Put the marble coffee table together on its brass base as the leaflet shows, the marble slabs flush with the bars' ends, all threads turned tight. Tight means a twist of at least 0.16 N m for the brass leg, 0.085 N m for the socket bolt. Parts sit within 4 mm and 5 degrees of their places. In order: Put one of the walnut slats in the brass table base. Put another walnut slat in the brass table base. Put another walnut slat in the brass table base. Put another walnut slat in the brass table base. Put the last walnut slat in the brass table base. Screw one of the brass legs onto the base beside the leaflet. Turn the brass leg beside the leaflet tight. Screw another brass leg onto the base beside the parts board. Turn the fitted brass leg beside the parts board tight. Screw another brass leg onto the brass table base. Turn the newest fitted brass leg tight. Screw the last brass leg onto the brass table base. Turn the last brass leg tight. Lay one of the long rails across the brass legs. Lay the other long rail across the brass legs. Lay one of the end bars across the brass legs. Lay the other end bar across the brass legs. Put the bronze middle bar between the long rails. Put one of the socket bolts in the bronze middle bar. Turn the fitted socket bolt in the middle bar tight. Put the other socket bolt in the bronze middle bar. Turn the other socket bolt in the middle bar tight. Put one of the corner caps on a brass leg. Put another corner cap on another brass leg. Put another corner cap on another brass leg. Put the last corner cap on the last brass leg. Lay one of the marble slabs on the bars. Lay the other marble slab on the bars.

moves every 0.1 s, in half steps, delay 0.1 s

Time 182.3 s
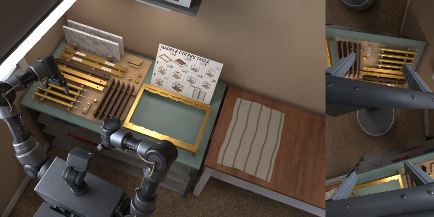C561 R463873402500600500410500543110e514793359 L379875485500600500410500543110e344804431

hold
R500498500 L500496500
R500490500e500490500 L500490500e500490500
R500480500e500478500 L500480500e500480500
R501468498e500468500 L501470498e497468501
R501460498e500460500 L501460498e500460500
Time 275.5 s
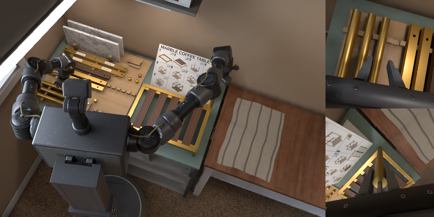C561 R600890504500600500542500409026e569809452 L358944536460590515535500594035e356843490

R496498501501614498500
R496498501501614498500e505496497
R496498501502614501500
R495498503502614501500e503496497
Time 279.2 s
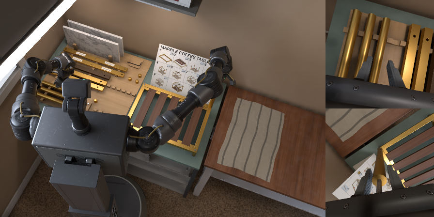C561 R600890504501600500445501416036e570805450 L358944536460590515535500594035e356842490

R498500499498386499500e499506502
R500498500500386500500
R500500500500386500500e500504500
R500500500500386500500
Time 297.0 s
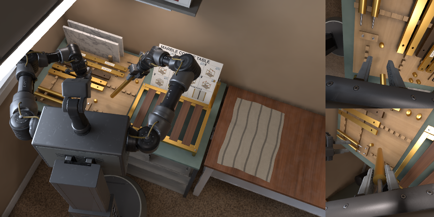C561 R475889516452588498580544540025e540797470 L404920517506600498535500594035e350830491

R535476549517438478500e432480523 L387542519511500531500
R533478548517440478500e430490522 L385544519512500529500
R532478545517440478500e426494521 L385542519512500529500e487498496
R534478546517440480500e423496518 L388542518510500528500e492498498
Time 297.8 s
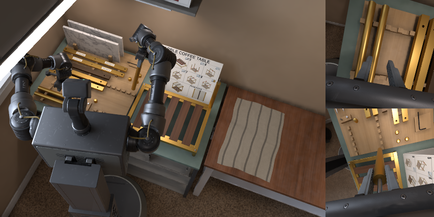C561 R489880535487599493525510596025e509795478 L359938525466593513535500594035e344836489

R527496542514450481500e445524508 L470540501503500509500
R519522527510468488500e471528506 L494520500
R514534510504484495500e490528505
R510522503501494498500e497516503 L503498499
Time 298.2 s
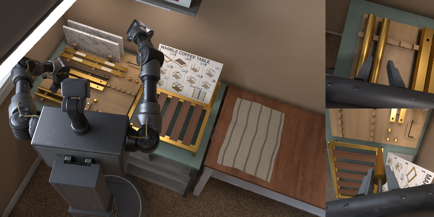C561 R493882542499600498496502600025e502800479 L353945525461591514535500594035e345840488

L500498500
hold
hold
hold
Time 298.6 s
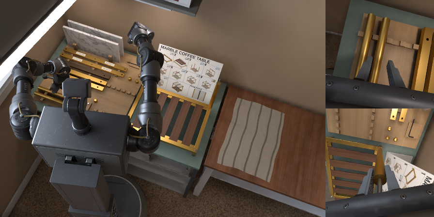C561 R494883543500600499495501600025e501801479 L353944525461591515535500594035e345840488

hold
hold
hold
hold
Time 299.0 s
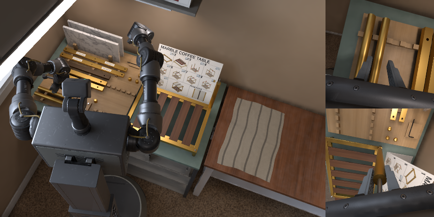C561 R494883543500600499495501600025e501801479 L353944525461591515535500594035e345840488

R499506496503500499500
R500514494
R502516494e512512502
R501514498e503516503
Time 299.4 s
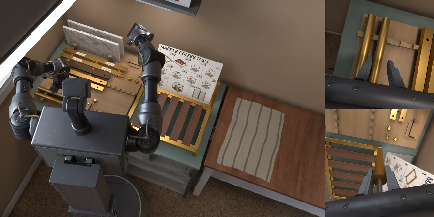C561 R494886542500600500495500600025e503801479 L353944525461591515535500594035e345840488

R500512500e499518504
R498510499500508500500
R498506499500546500500
R501504498500588500500
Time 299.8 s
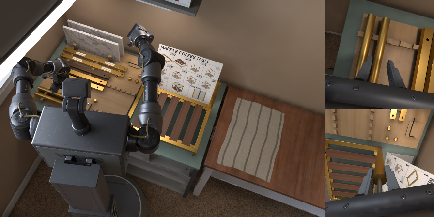C561 R494888542500600500506500600025e503805480 L353944525461591515535500594035e345840488

R501504498500610500500
R501504498500616500500e497516503
R501504498500616500500e506504502
R499504497502618501500
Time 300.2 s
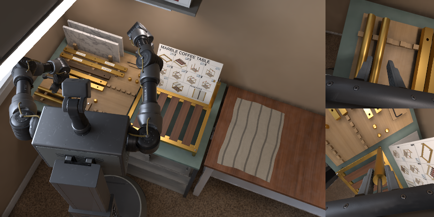C561 R494888542500600500575500566025e501808480 L353945526461591515535500594035e345840488

R499504497502616501500e508504500
R499504497500618500500e508498502
R499504497500618500500
R499504497500618500500e506500502
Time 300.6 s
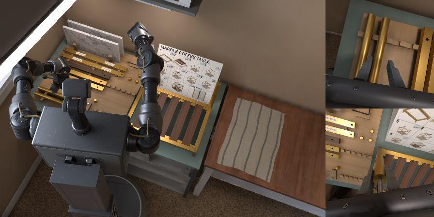C561 R494888542500600501600500491025e501808480 L353945525461591515535500594035e345840488

R499504497500616500500
R499504496502616501500e511498499
R499504497500616500500e506498502
R497504497500616500500
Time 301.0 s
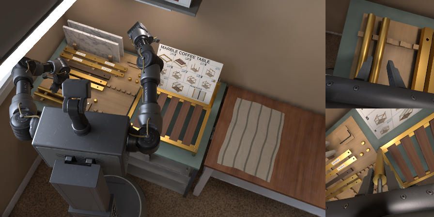C561 R494888542501600501570500428025e502808480 L353944526461591515535500594035e345840488

R497504497502616501500e502504501
R497504497502616501500e506498500
R497504497502616501500e506494500
R496504499502618501500e501500503
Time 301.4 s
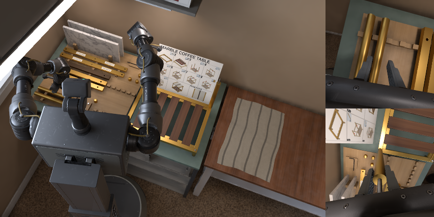C561 R494888542501600500485501401025e501808480 L353945525461591514535500594035e345840488

R496504499502616501500e502500501
R498504499502616501500e502502501
R498504499502616501500e504502501
R498504499502616501500e503506503
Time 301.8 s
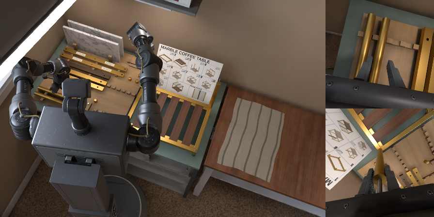C561 R494888542501600499418500442025e500808480 L353944526461591515535500594035e345840488

R498504499503616499500e506500502
R498504499503616499500e504498499
R498504499503616499500e504502501
R498504499503618499500
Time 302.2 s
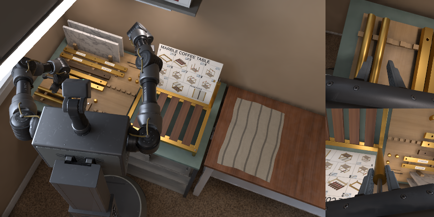C561 R494888542500600499400500508025e500808480 L353944526461591515535500594035e345840488

R500504500501618498500e477524501
R500504500501610498500
R500504500501572498500
R501504498501530498500
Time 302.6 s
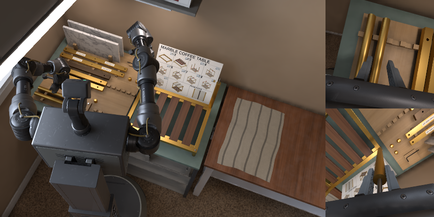C561 R494888542500600500434500576025e497812480 L353944525461591515535500594035e345840488

hold
hold
hold
R500504500500496500511
R500504500500484500500
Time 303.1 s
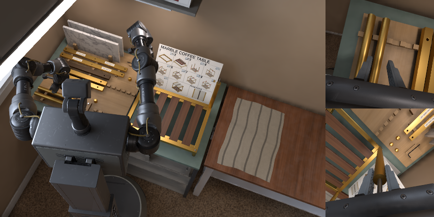C561 R494888542500600500439500580025e496813480 L353944525461591515535500594035e345840488

R500504500501448498500
R500500500501408498500
R500500500500386500500
R501498498500382500500
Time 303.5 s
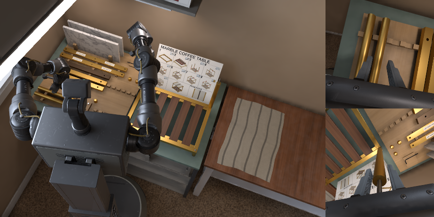C561 R494889542501600500417501555036e499811480 L353944525461591515535500594035e345840488

R501498498498382499500
R502498501500382500500
R498502499500382500500e507488498
R500500500500382500500e504494499
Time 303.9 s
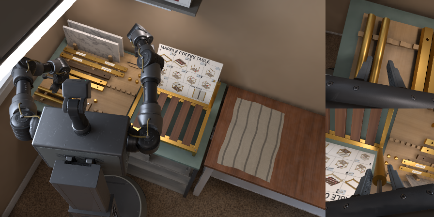C561 R494889542501600500403501476036e503805480 L353944525461591515535500594035e345840488

R500500500498384499500e499500502
R502500501501382498500e503496499
R500500500501382498500e506498500
R500498500500382500500e504504501
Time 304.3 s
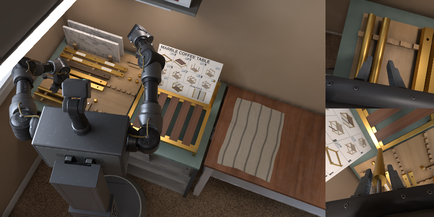C561 R494889542501600501461501408036e504804480 L353944525461591515535500594035e345840488

R500498500498382499500e499504502
R500500500498382499500e499502502
R498500499500380500500e503496499
R500500500500380500500e504496499
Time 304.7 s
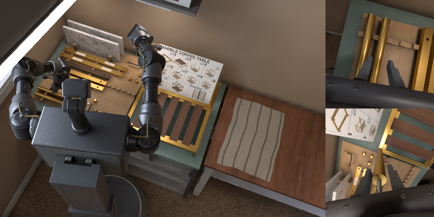C561 R494889542501600501532501405036e504805480 L353944525461591515535500594035e345840488

R503500499501382498500e504498499
R501500498501382498500e500504500
R500500500500382500500
R500500500498384499500e497502501
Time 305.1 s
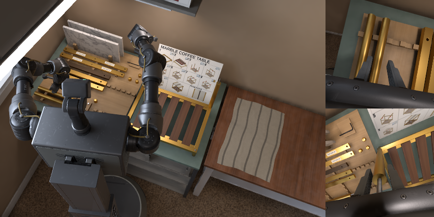C561 R494888542501600501592500461036e504804480 L353944525461591515535500594035e345840488

R500498500498382499500e499502502
R498500499500382500500e498504499
R500500500500380500500e500500500
R501500498500384500500e500502500
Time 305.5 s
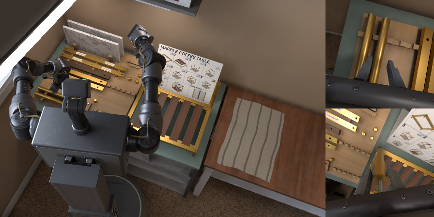C561 R494888542500600501587500550036e504805480 L353944525461591515535500594035e345840488

R501500498498382499500e496500501
R500500500498382499500e496498501
R500500500500382500500e498500499
R500498500500382500500
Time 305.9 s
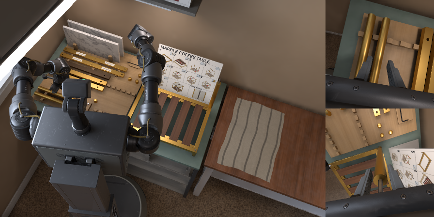C561 R494889542500600500532500595036e503804480 L353944525461591515535500594035e345840488

R500500500500382500500
R501500498501388498481
R501498498500424500500
R501498498500472500500
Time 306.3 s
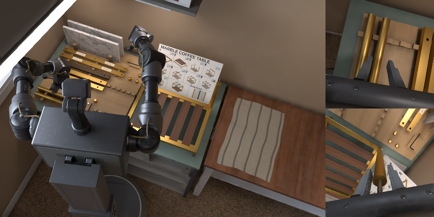C561 R494889542500600500453500588036e504801479 L353944525461591515535500594035e345840488

R500500500500534500500
R500500500500582500500
R500500500500608500500
R501500498500612500500
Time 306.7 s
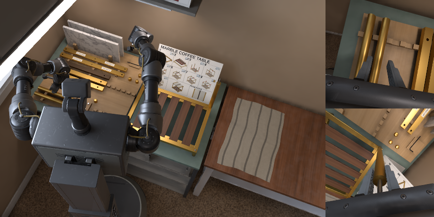C561 R494889542500600500473500596025e503803480 L353944525461591515535500594035e345840488

R501500498502614501500
R501500498502614501500e492534504
R501500498502612501500e493524502
R501500498502612501500e499510502
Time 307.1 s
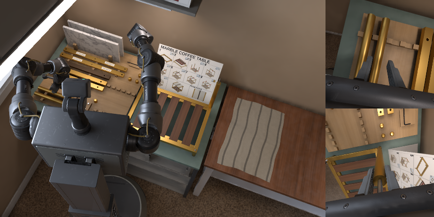C561 R494889542500600500549500587025e501808480 L353945526461591514535500594035e345840488

R501500498502612501500e508500502
R499500497502612501500e508498500
R499500497502612501500e508498500
R499500496502610501500e511498499
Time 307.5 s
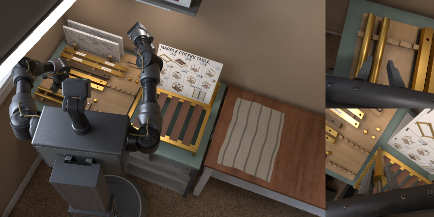C561 R494889542500600500596500526025e501808480 L353945526461591514535500594035e345840488

R499500496502612501500e510502501
R499500496502612501500e507500498
R499500496502612501500e504502499
R497500497502612501500e504500501
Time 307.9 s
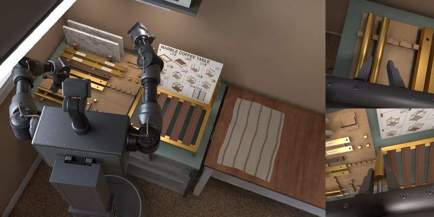C561 R494889542500600501587500450025e502809480 L353944526461591514535500594035e345840488

R497500497502610501500e504498499
R497500497502610501500e504498499
R497500497502612501500e503498499
R497500497502612501500e503498499
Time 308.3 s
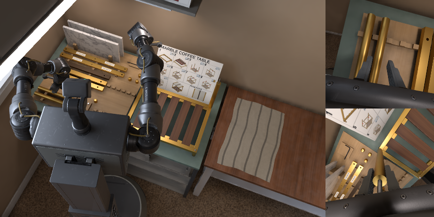C561 R495889542501600501536500407025e502809480 L353944526461591515535500594035e345840488

R497500497502612501500e503498499
R496500499502610501500e502498501
R496500499502612501500e502498501
R496500499502612501500e502498501
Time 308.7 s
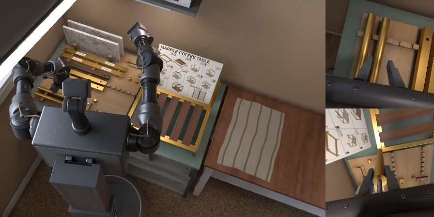C561 R495889542501600500451500413025e501809480 L353944526461591515535500594035e345840488

R498500499502612501500e502502501
R498500499503612499500e501502503
R497500501503610499500e500498500
R497500501503610499500e502496501
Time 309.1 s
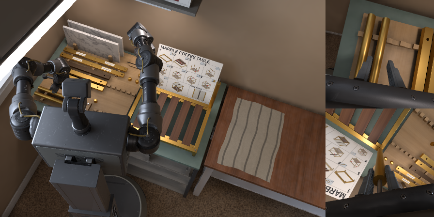C561 R494889542501600499406500465025e500809480 L353945525461591515535500594035e345840488

R498500499503612499500e501500498
R499500502503612499500
R499500502503612499500e477524499
R500500500503604499500
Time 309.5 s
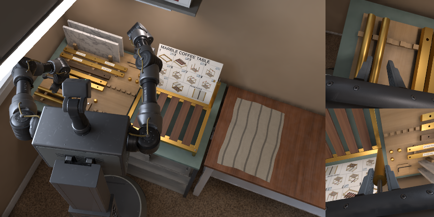C561 R494889542500600500413500549025e498812480 L353944525461591515535500594035e345840488

R500500500501570498500
hold
hold
hold
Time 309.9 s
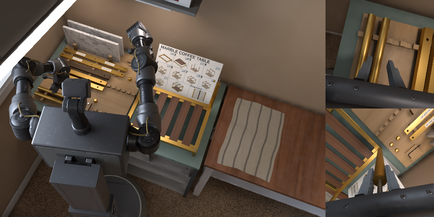C561 R494889542500600500440500580025e495814480 L353944525461591515535500594035e345840488

hold
R501500498500496500511
R501500498500486500500
R500500500501448498500
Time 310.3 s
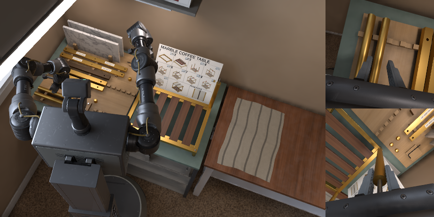C561 R494889542500600500436500577037e496814480 L353944525461591515535500594035e345840488

R500500500501408498500
R502498501500388500500e534466498
R503500499498382499500
R500498500500384500500
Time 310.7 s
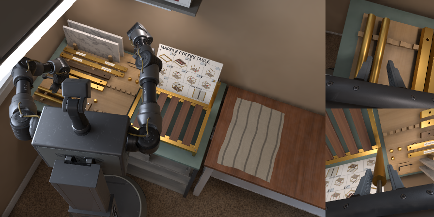C561 R494889542501600500404501527036e500810480 L353944525461591515535500594035e345840488

R500500500500384500500
R500498500500382500500e509490499
R501500498498382499500
R500500500500382500500e503500499
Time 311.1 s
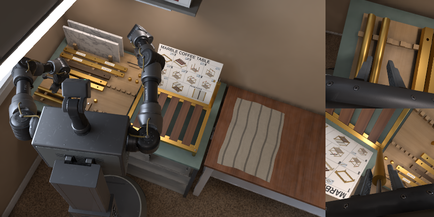C561 R494889542501600501415501447036e503805480 L353944525461591515535500594035e345840488

R500498500500384500500e503498499
R500500500500382500500e502504501
R500500500501380498500e500504500
R500500500501380498500
